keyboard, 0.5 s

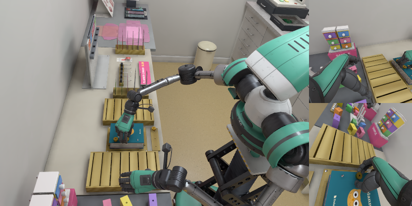R -58 965 826, 2 100 1, -40 2 -92, 27, tips 15 26 124, 23 69 125, 6 69 125, -10 40 66, -21 39 59. L 6 830 526, -10 83 55, 99 1 16, 96, tips 15 12 123, 21 -106 124, 4 -106 125, -13 -107 122, -28 -104 102. Base. Camera 1001, 6 65 75, 100 -9 0

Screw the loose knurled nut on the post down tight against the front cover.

R> a1 s1 q29 thumb 0 1 -1 index 1 1 0
